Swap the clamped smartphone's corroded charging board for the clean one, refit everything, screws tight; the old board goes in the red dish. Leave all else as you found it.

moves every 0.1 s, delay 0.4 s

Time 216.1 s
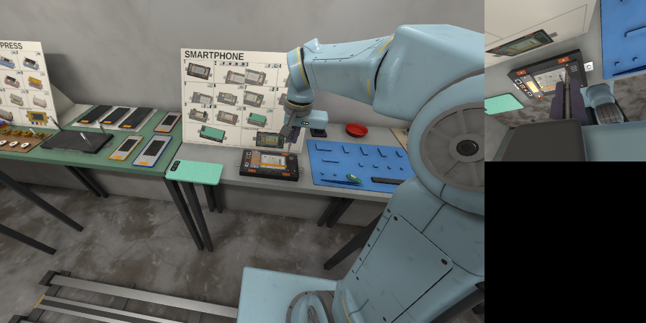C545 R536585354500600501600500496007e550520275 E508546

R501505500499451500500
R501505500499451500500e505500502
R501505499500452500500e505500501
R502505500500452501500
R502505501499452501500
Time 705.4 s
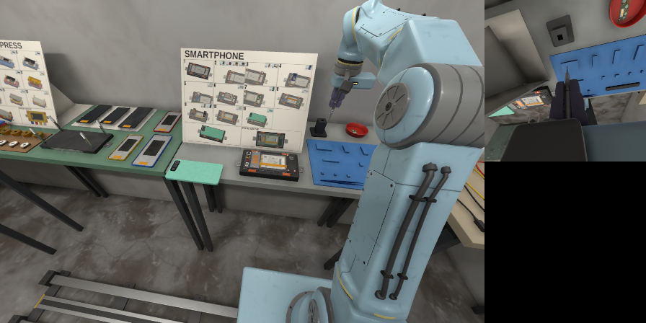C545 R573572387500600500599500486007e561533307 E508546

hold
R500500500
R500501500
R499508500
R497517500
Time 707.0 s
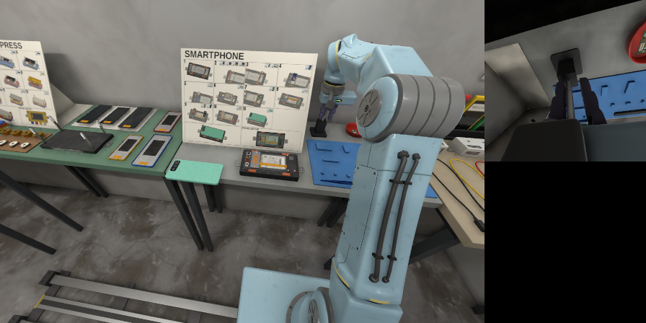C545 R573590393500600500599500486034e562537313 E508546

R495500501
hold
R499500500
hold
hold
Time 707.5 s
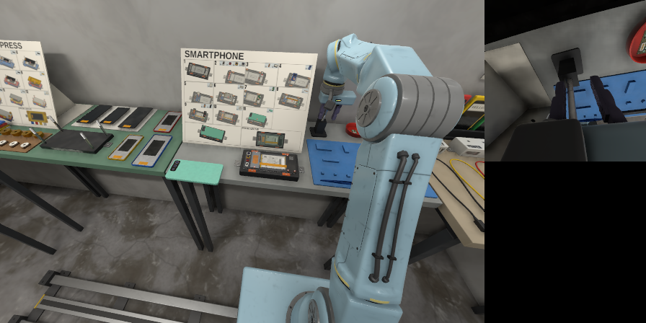C545 R572590393500600500599500486035e562537313 E508546

R500490500
R500478500
R500464500
R499456496
R497466476
R495480455
R493491443500499500500
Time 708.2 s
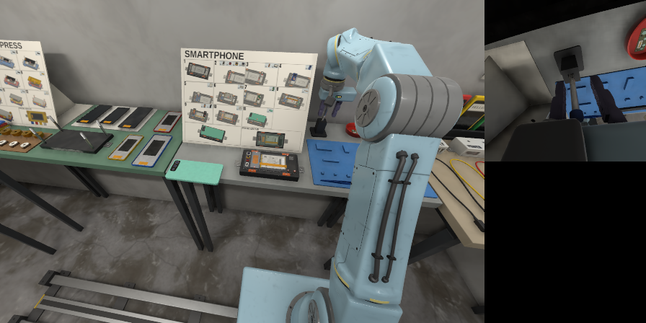C545 R572586393500600500599500486035e561537313 E508546

R489499442500497499500
R480503444502491498500
R471505448504486498500
R461507456506481497500
R453508463507476496500
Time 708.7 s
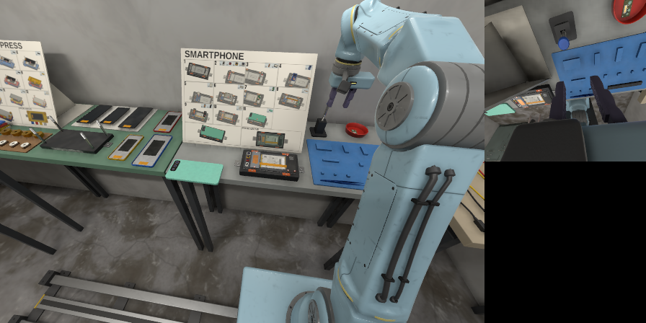C545 R569571374500600501599500487035e557524289 E508546

R450510469508474494500
R448511472509473493487
R447512476511474491500
R447514479513475489500
R446515480514476487500
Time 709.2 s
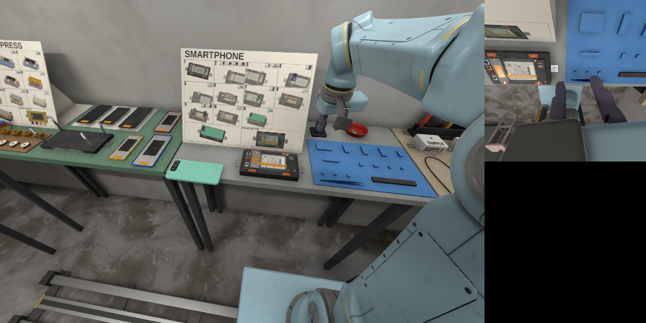C545 R552574351504599511599495516035e551518264 E508546

R446515483516478485500
R446516486517479484500
R449516488517481484500
R452516490516483485500
R456514491515484487500
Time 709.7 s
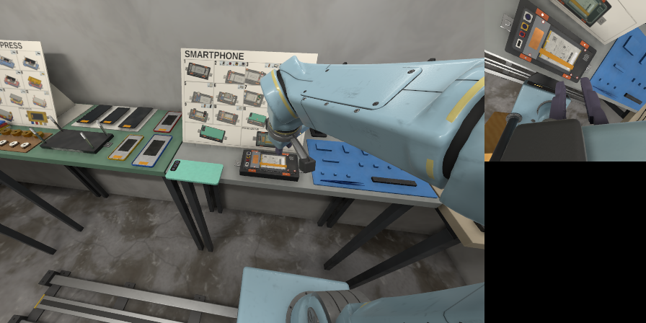C545 R523582338512593536577469556022e548518246 E508546

R459513492515485487500
R459512491515485487500
R458512492515485487500
R462511493513487489500
R471509494510491491500
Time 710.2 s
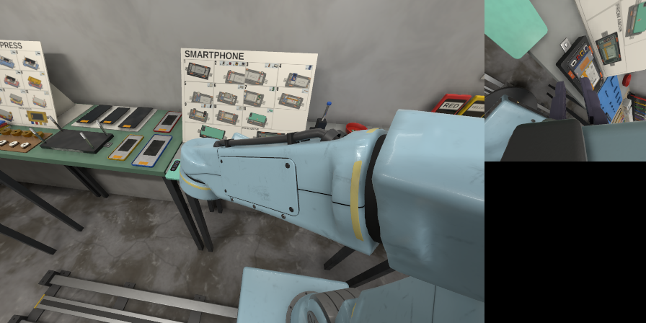C545 R496590331519572567540432561022e544518252 E508546

R484504496506495495500
R494502499502498498500
hold
hold
R496504502505500499500
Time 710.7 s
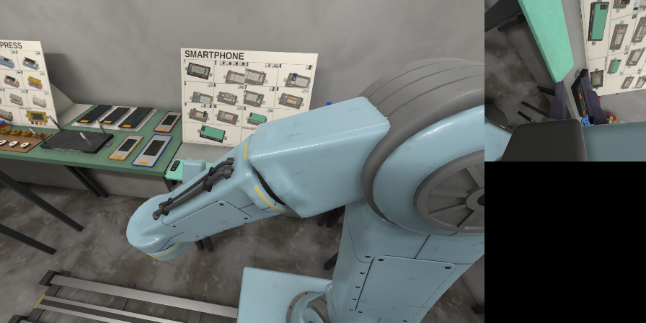C545 R474597326513548587508412547022e532522278 E508546

R491508503512500498500
R485513504518500497500
R482515504522500497500
R480518504524500497500
R482517504523500497500
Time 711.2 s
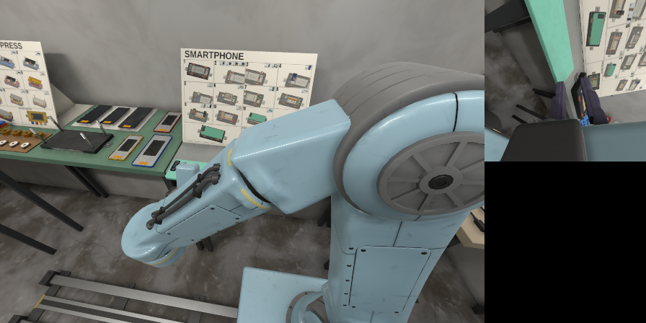C545 R473598327513542590506409541022e526525282 E508546

R488513510515500498500
R497509516507500499500
R502503517
R502499513500500500478
R502498507
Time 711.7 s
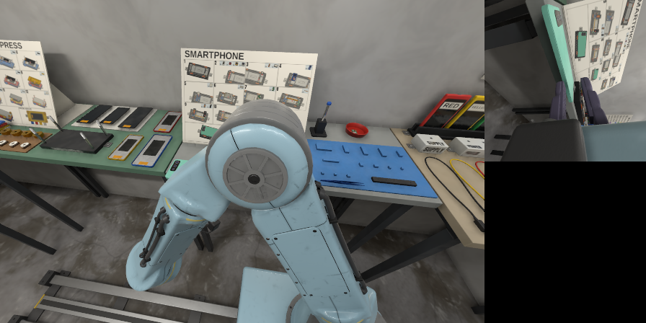C545 R463606329515503599500400503022e500538288 E508546

R500500502500500500500
hold
hold
hold
hold
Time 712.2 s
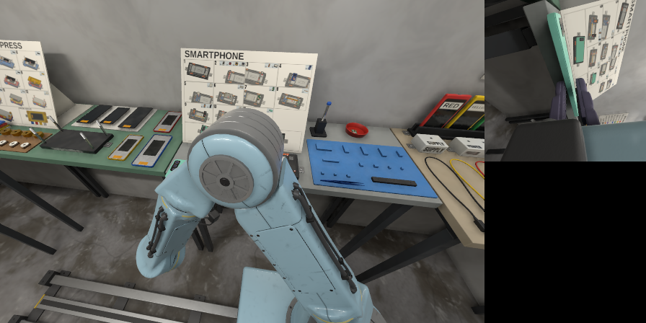C545 R464607336515500599500400500010e500539291 E508546

hold
R503494500
R508485500
R520476502e528482494
R528474503500499500500e536479491
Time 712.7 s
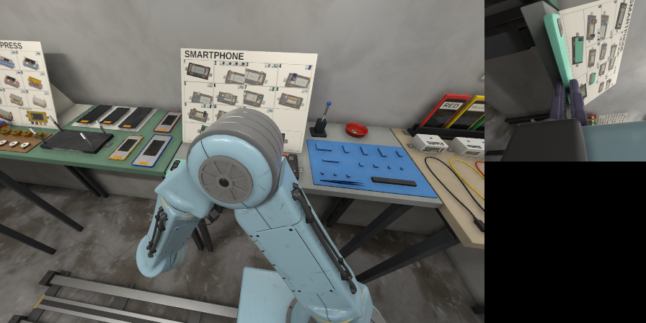C545 R464607336515499599500400499007e500539290 E508546

R526477503501499500500
R518484502
R510492501
hold
hold
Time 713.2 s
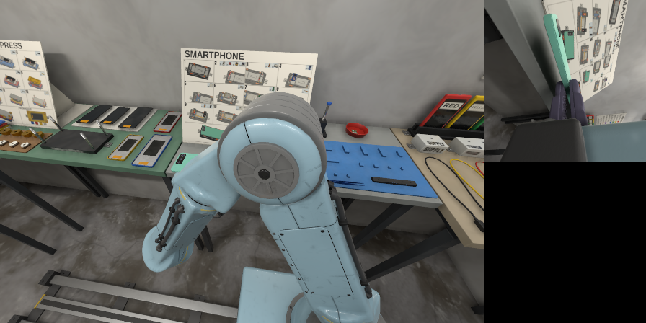C545 R472598337514500599500400500006e511532287 E508546

hold
B500496500
B500486500
R501499500 B500472500
B500458500
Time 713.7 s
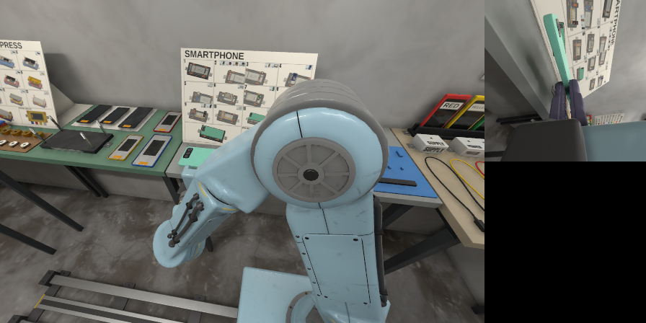C545 R477594337514499599500400499006e517528284 E508546

B500449501
B500445501
B500445500
B500450500
B500459500
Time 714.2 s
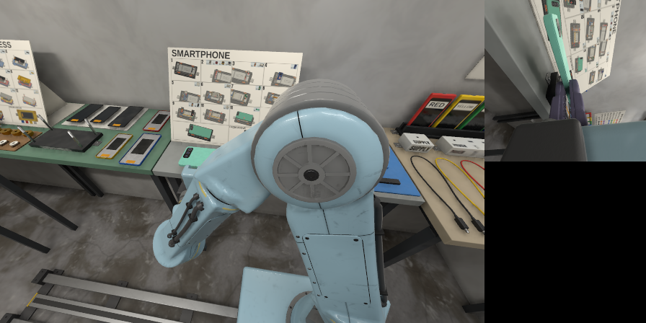C545 R477593337514499599500400499006e517528284 E508546

B500471500
B500486500
hold
hold
hold
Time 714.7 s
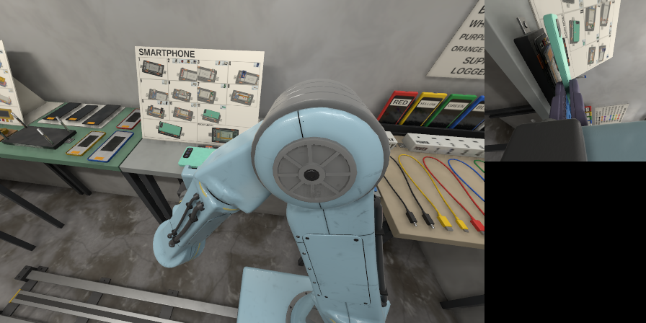C545 R477593337514499599500400499006e516528284 E508546

hold
hold
R502499506498500500500
R504497514495500501500
R506496522491500502500
R507497526489500502500
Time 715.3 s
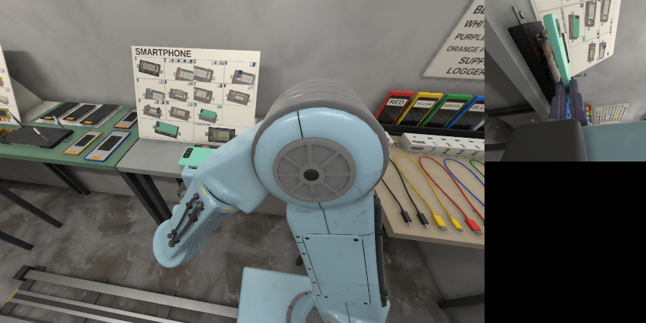C545 R477593337514499599500400499006e517528284 E508546

R505503520492499502500
R503508511496499501500
R501507504498500500500
hold
hold
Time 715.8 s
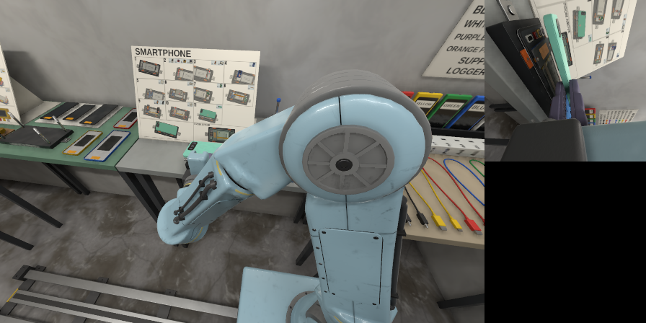C545 R479592347514513598502401513006e526526285 E508546

hold
hold
hold
R499500500
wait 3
R500506500
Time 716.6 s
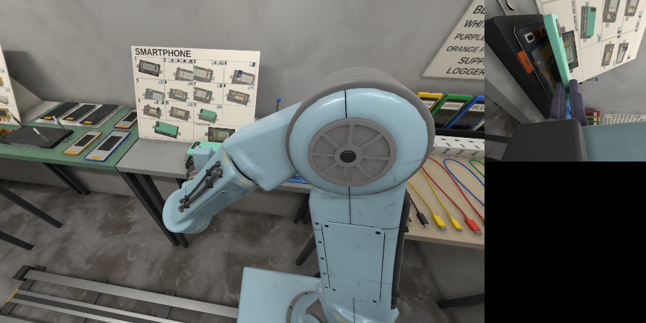C545 R480595349514516598503401515006e526526286 E508546

R501511499
R501508498
R500502496501500500510
R499501497500500500509
hold
hold
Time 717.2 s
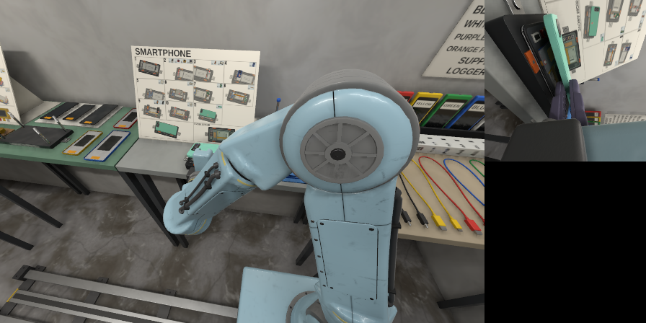C545 R480597348514516598503401515006e524527288 E508546

hold
hold
R500500497
R500500493
R499499491
R499498491499500500500
